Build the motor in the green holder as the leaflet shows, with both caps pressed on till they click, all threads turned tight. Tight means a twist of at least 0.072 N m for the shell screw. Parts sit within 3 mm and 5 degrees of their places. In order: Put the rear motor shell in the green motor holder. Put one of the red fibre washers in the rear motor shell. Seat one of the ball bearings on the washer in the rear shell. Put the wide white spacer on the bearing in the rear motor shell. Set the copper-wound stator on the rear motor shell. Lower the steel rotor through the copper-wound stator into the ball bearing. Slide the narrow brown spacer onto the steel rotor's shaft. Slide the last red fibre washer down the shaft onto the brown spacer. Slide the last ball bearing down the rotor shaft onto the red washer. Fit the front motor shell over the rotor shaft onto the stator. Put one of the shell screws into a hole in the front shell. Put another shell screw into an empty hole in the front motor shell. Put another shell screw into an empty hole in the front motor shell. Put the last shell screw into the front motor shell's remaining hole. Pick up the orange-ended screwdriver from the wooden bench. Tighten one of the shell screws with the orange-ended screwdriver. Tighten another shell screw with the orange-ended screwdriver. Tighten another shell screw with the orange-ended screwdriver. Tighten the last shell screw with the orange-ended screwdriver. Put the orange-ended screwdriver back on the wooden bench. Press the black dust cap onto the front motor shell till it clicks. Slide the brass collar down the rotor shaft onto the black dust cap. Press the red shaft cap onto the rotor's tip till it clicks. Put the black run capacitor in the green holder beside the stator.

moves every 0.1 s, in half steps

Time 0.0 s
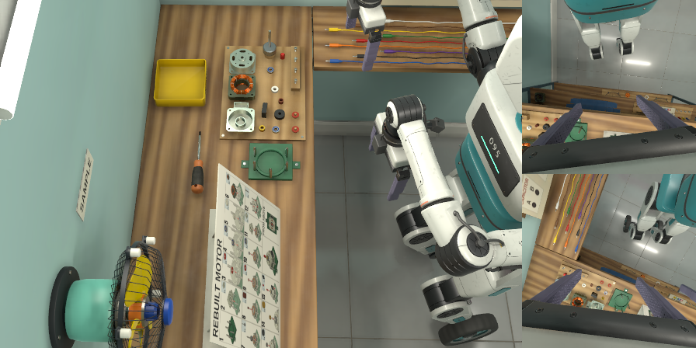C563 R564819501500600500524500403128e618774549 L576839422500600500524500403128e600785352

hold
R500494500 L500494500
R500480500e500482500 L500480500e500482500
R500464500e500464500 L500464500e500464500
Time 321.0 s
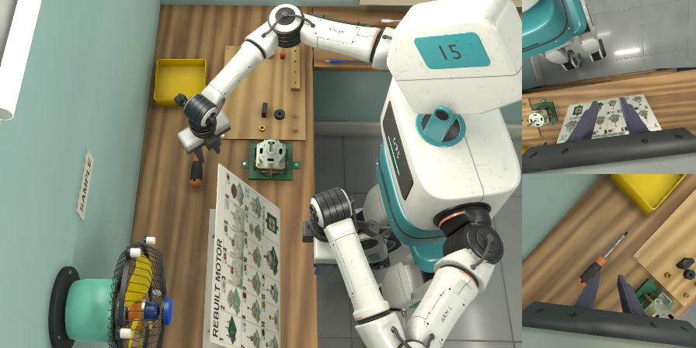C563 R468880459499599511579494561040e519801506 L535827362500600500498500400051e564779296

R543484558498420490500
R541482557497420492500
R542484555497420492500
R545486555497418492500
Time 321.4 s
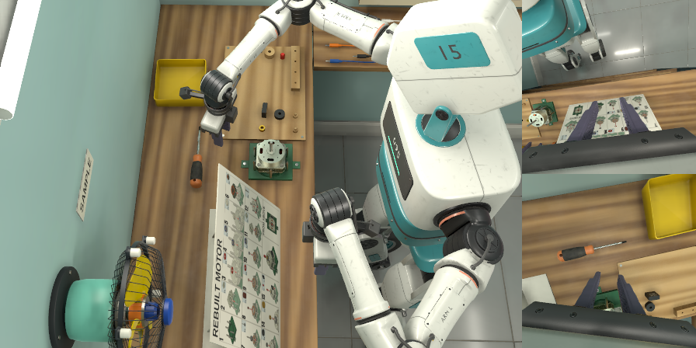C563 R477876471499600508529492595040e527799521 L535826363500600500498500400051e564779296

R549492550497418492500
R553498546498420493500
R558504542497420495500
R561506539497418495500
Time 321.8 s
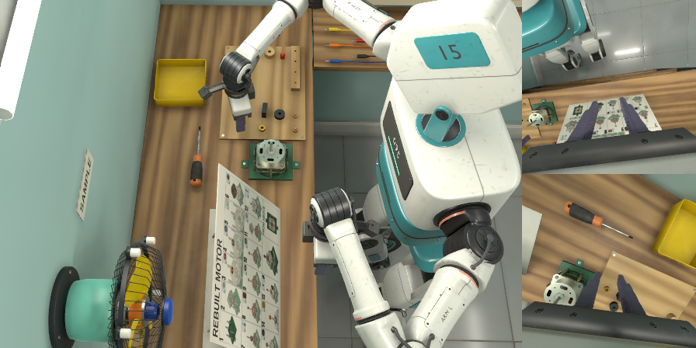C563 R488875482499600505468495595040e539799534 L535827362500600500498500400051e564779296

R562508538497418495500
R562508538497420495500
R564508536498420496500
R564508536497418497500
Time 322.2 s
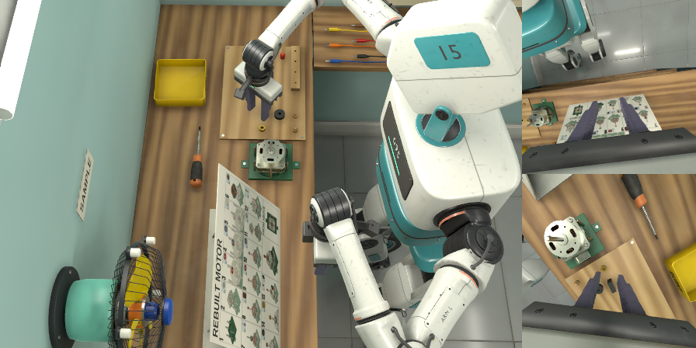C563 R500877489499600503424498565040e552799544 L535827362500600500498500400051e564779296

R561510537497420497500
R557512536497426497500
R543524527497442497500
R530536518498462499500
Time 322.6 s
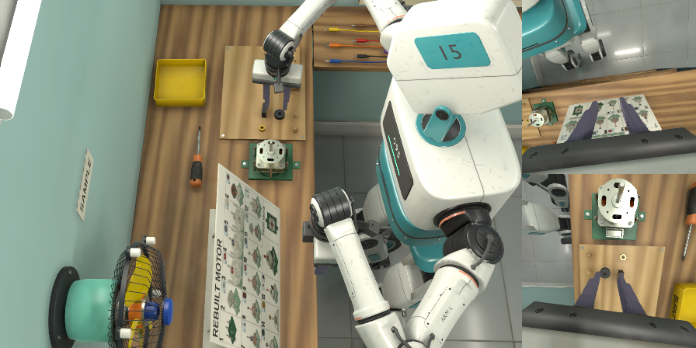C563 R514880497499600500400499510040e566799550 L535826363500600500498500400051e564779296

R516536509501480498500
R506526502
R500514500
hold
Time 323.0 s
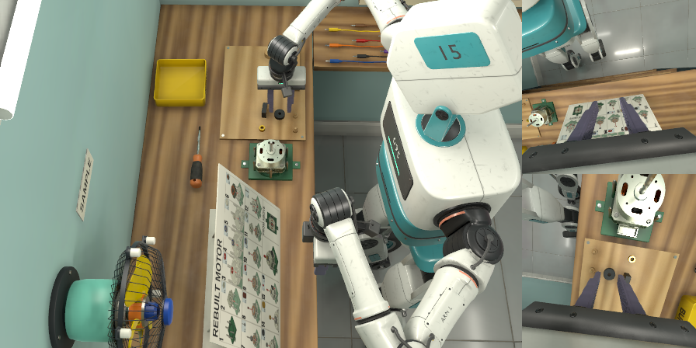C563 R516886499500600500400500500040e567800550 L535827362500600500498500400051e564779296

hold
hold
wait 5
R498510499
R498518499
